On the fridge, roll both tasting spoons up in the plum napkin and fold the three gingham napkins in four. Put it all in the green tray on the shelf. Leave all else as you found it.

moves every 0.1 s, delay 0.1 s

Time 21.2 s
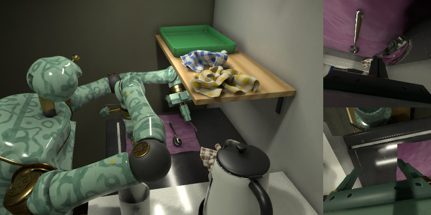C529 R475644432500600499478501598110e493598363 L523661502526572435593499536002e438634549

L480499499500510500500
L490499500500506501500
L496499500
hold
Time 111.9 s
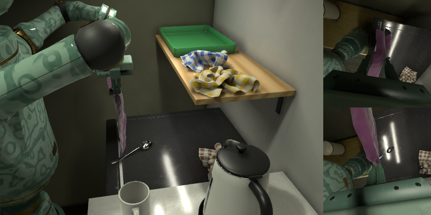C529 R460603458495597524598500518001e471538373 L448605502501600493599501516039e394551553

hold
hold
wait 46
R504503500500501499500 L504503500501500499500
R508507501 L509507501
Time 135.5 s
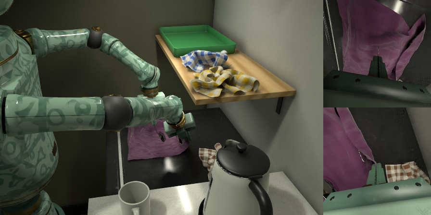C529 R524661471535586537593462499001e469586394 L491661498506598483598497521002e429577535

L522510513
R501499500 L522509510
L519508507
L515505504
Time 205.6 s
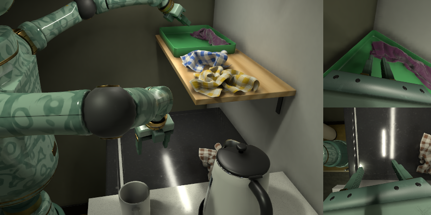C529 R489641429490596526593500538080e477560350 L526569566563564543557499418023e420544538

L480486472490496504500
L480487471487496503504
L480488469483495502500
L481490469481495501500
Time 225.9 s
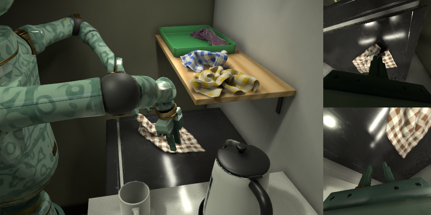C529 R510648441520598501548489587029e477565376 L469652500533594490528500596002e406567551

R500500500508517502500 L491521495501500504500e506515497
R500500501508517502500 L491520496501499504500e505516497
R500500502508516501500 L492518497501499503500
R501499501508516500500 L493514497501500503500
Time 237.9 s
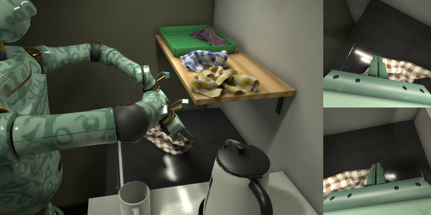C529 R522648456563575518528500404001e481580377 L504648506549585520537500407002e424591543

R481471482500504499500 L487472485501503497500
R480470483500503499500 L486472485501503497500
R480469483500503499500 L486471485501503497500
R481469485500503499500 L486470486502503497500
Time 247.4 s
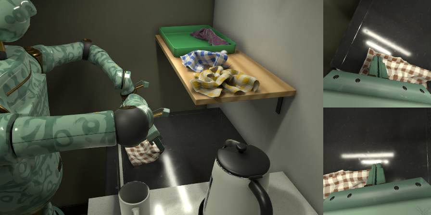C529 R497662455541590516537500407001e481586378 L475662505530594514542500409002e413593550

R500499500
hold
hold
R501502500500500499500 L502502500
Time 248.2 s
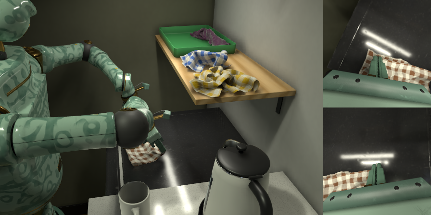C529 R499664455541590516537500407001e480588379 L477665506531594514541500409002e413595549

R503510501500501498500 L503512503500501498500
R501509501 L502511502
R500508500501500499500 L501509501501500499500
R500506500 L501506500501500499500
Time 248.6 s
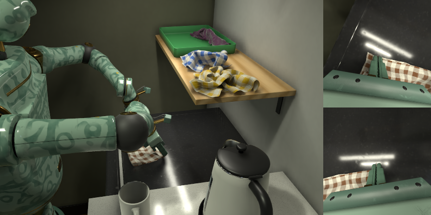C529 R500668456543589516536499407001e480591380 L478670507532594514540500408002e413597549

R500505500 L501505500
R500502500500500499500
hold
hold
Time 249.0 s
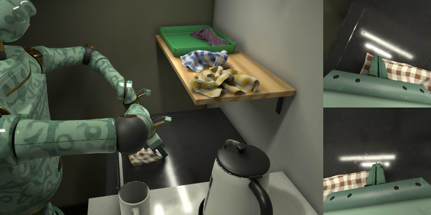C529 R500669456544588517536500407001e480592380 L478671507533593515540500408002e414598549

hold
R499502500500500501505 L499500501500500500510
L499500501500500500505
R500501499500500500506 L500501500500500500508
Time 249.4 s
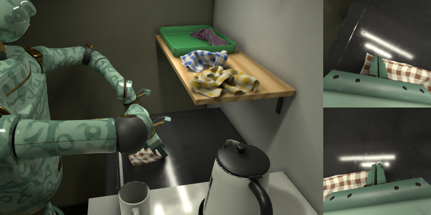C529 R500670456544588517536500407003e480593380 L478671507533593514540500408002e413598549

L500500500
L499500501
hold
R501499499500500500511 L499500501500500500511
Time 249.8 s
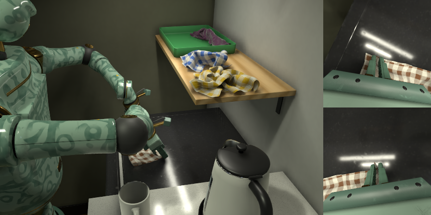C529 R500670456544588517536500407009e480592380 L478671507533593514540500408010e413598549

R501499497 L499500503
R502499495500500500512 L498500505500500500512
R503499493 L497499507
R502495493 L497495505
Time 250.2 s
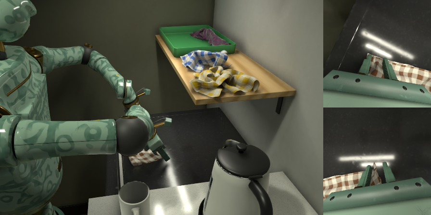C529 R501670454544588517536500407032e480592378 L478671509533593514540500408033e411598550

R501488496499500501500 L499489502
R500480498499500503500 L502480499499500501500
R500473498498500504500 L503473497499500503500
R500470496498501505500 L504469497499501504500
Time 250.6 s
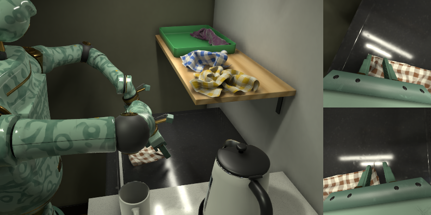C529 R501663453541590516536500407032e481587376 L478664509532594514540500408033e411594551

R499469493498502506500 L505467497499502504500
R499472491498502507500 L504469498498502504500
R499474490498502507500 L504472498498503505500
R499480490498503505500 L503478499498503504500
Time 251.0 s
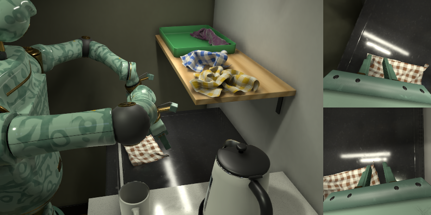C529 R501651449533594512534500406032e481579372 L480651508526596510537500407033e413588550

R499485491498502504500 L503484499499502503500
R498491495499501503500 L501490499499501502500
R499495498
hold
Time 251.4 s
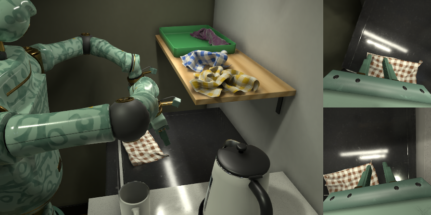C529 R501646447529595510532500405032e481576370 L481647508523597508535499406033e414586550

hold
hold
hold
R500500499
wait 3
R501499496 L498500492501500499500
R502499492 L496501483501500498500
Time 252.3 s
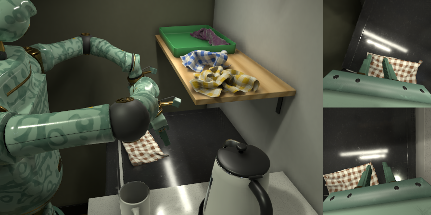C529 R501646447529595510532500405032e482577370 L481647508524597508535500406033e414586550

R503498487500500499500 L494503475501500497500
R504497485 L493506471502500496500
R505496484500499499500 L493509469502500496500
R505497483500498499500 L493511471501500496500e516503490
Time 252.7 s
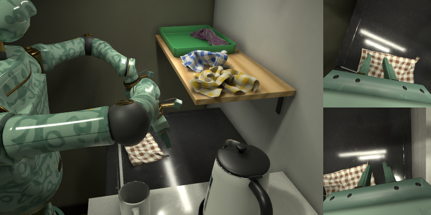C529 R502646441530595510532500405032e482576364 L478649497528595511535500406033e420587547

R505497483500498498500 L494513474501500497500
R505497483501498498500 L494515477501500498500
R506497483501497498500 L494518478501500498500
R507497482501497498500 L494520479
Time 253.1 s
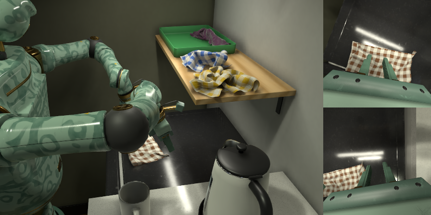C529 R505645434532594512535500406032e481575356 L476655487532594512535500406033e426590542

R507496483501496498500 L495524482500500498500
R506497484500495498500 L495527486
R504498488e498497488 L497527491
R502499492500498499500e498496491 L499524495
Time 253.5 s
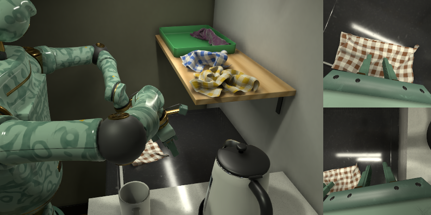C529 R507644427534593515541500409032e480574349 L474665480534593513535500406033e430597538

R501499495 L500518499
L499512499
R499500498 L499506500
hold
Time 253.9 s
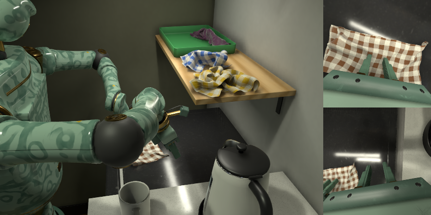C529 R508643425535593515542500409032e480573347 L474671479534593513535500406033e430600537

hold
hold
L499505500
L499505500500500500494
L499506500
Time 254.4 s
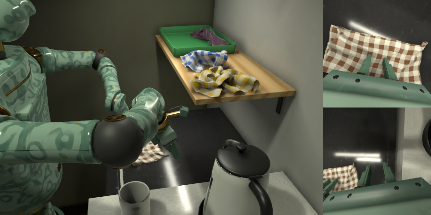C529 R508643425535593515542500409032e480573347 L474671479535593513535500406027e430600537

hold
hold
L499506501499500501494
hold
L499506501499500501494
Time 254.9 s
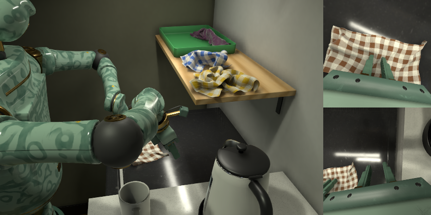C529 R508643425535593515542500409032e480573347 L474671479535593513535500406022e430601537

hold
L499506500500500501494
hold
L499506501500500501496
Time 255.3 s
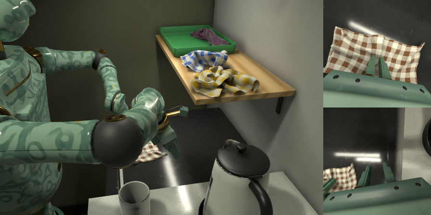C529 R508643425535593515542500409032e480573347 L474671479535593513535500406012e430601537

hold
hold
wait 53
L499501502
L499495502
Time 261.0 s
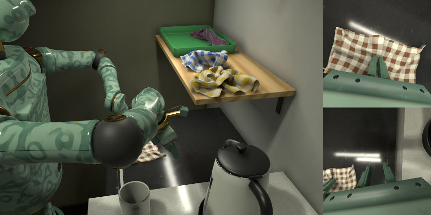C529 R508643425535593515542500409032e480573347 L474671479535593513535500406006e430600537

L500487503500500500495
R500499500 L500480504
L499478505
L499478506
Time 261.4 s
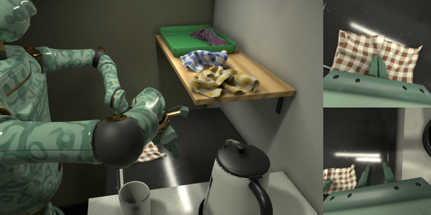C529 R508643425534593515542500409032e480573347 L474666481534593513535500406002e429596539

L500479507500501500500
L500480509500502500500
L500482509500503500500
L500485508500503501500
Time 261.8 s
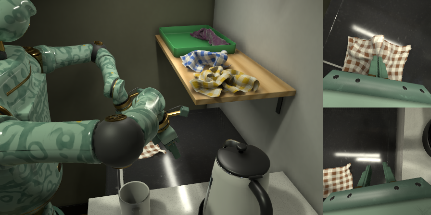C529 R508643425534593515542500409032e480573347 L474657484535593512533500406002e426591542

L501488507
L500492505500501500500
L500496503
L500498501
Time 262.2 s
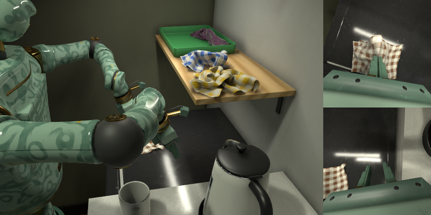C529 R508643425534593515542500409032e480573347 L474653487534593511531500405002e423589544

hold
hold
hold
L500495502500501500500
L502490505500502500500
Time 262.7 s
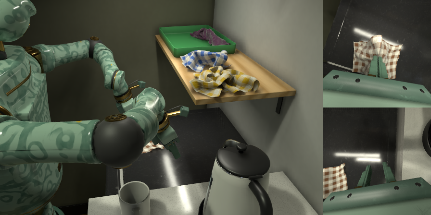C529 R508643425534593515542500409032e480573347 L474652487535593511530500405002e423589544

L503484508500503500500
L504481510500503500500
L505479512500503500500
L504479512500503500500
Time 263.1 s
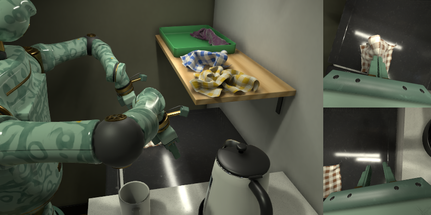C529 R508643425534593515542500409032e480573347 L476645491535593509526500403002e420585547

L504479512500503500500
L504480513501504500500
L504482512501504500500
L503484510500503500500
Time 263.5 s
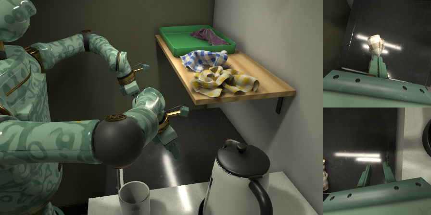C529 R508643425534593515542500409032e480573347 L478637496535593508521500402002e415581549

L503487507500502500500
L502492505500502500500
L500496503
hold
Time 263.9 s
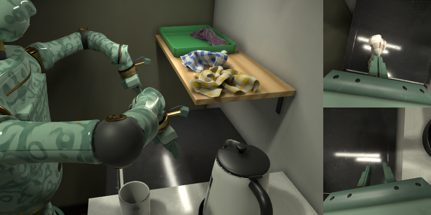C529 R508643425534593515542500409032e480573347 L479633499536593507518500402002e413580550

hold
L500499499
hold
hold
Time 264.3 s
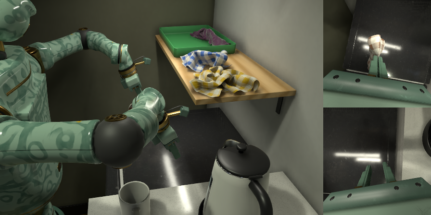C529 R508643425534593515542500409032e480573347 L479633499536593507518500402002e414580550

hold
hold
hold
hold
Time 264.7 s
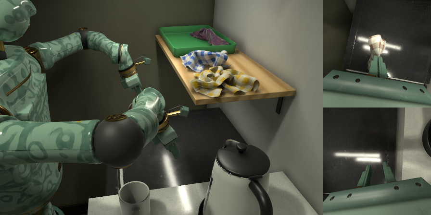C529 R508643425534593515542500409032e480573347 L479633499536593507518500402002e414580550

hold
hold
hold
hold
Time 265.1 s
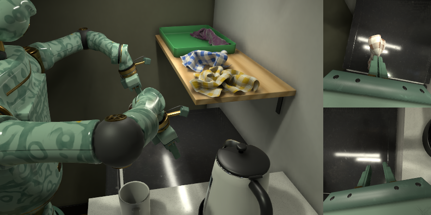C529 R508643425534593515542500409032e480573347 L479633499536593507518500402002e414580550

hold
hold
hold
hold
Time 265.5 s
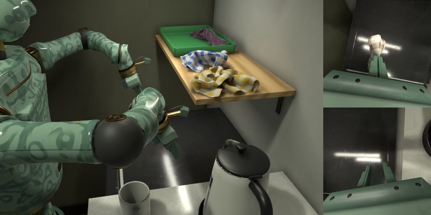C529 R508643425534593515542500409032e480573347 L479633499536593507518500402002e414580550

L500503497
L501507493
L502512489
L503514487
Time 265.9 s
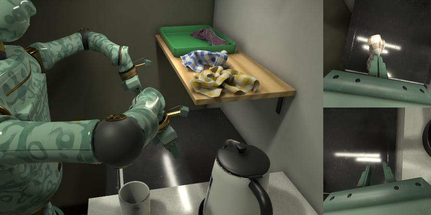C529 R508643425534593515542500409032e480573347 L480636496536593507518500402002e416581549

L503515485
L503515485
L503514485
L503514485
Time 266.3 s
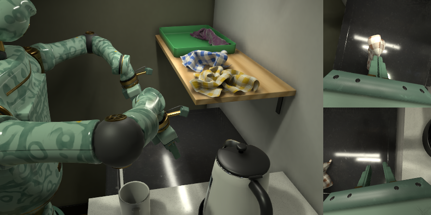C529 R508643425534593515542500409032e480573347 L481642490536593507518500402002e422584546

L503515484
L503515484
L503514484
L503514485
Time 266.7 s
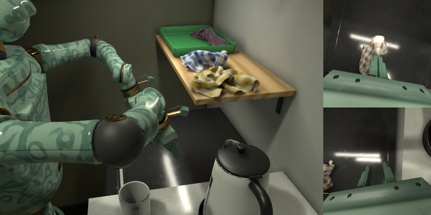C529 R508643425534593515542500409032e480573347 L482648483536593507518500402002e427588541

L503514485
L503514485
L503514485
L503515484
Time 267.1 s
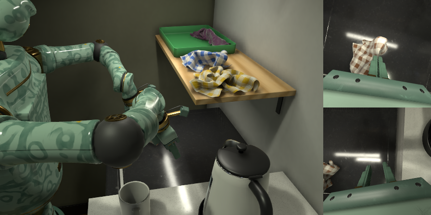C529 R508643425534593515542500409032e480573347 L484655477536593507518500402002e432592537

L503514484
L504514485
L503514485
L503513484
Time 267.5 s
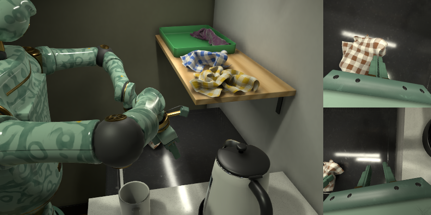C529 R508643425534593515542500409032e480573347 L485661471536593507518500402002e437596531

L503513484
L503514484
L503513486
L502510488
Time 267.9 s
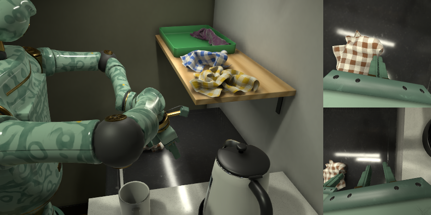C529 R508643425534593515542500409032e480573347 L487667464535593507518500402002e440600525

L502507491
L501506493
hold
hold
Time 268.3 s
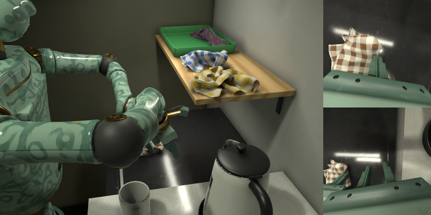C529 R508643425534593515542500409032e480573347 L487669461536593507518500402002e442602522

hold
hold
L500500500500500500510
L500500500500500500507
hold
L499499500
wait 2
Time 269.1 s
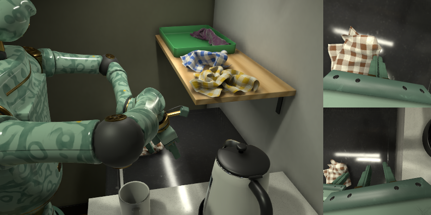C529 R508643425534593515542500409032e480573347 L487669461536593507518500402008e442602523

L500500500500500500508
hold
L500499499
hold
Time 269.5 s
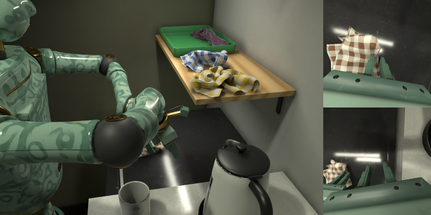C529 R508643425534593515542500409032e480573347 L487670461536593507518500402016e442602523

L500499499500500500512
L500498498
L500496497
L499489498
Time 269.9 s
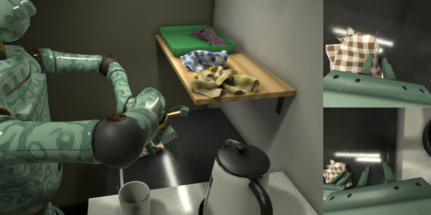C529 R508643425534593515542500409032e480573347 L488669461535593507518500402028e442601522

L499482500
L499480502
L499483505
L501489513499500500500
